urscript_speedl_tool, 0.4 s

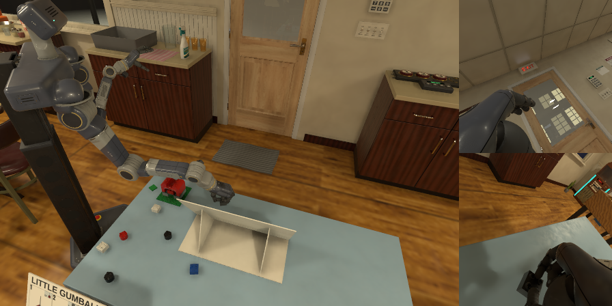R -5 888 787, 1 100 -1, 98 -1 21, 8, tips 18 31 107, 18 62 108, 6 45 63, -10 42 56, -22 41 51. L -457 507 1523, 69 37 62, -28 93 -25, 96, tips 15 12 123, 21 -106 124, 4 -106 125, -13 -107 122, -28 -104 102. Base. Camera 955, 2 61 79, 100 -3 0

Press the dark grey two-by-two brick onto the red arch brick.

speedl(in_tool([0.117, -0.183, -0.066, 0.00, 0.01, -0.86]), a=5) # right
rq_move(255) # right
set_thumb([0.001, 0.003, -0.001]) # right
set_index([0.001, -0.003, 0.000]) # right
set_middle([0.000, 0.000, 0.000]) # right
set_ring([0.000, 0.000, 0.000]) # right
set_little([0.000, 0.000, 0.000]) # right
speedl(in_tool([0.000, 0.000, 0.000, 0.00, 0.00, 0.00]), a=5) # left
rq_move(0) # left
set_thumb([0.000, 0.000, 0.000]) # left
set_index([0.000, 0.000, 0.000]) # left
set_middle([0.000, 0.000, 0.000]) # left
set_ring([0.000, 0.000, 0.000]) # left
set_little([0.000, 0.000, 0.000]) # left
set_base([0.000, 0.000, 0.000])
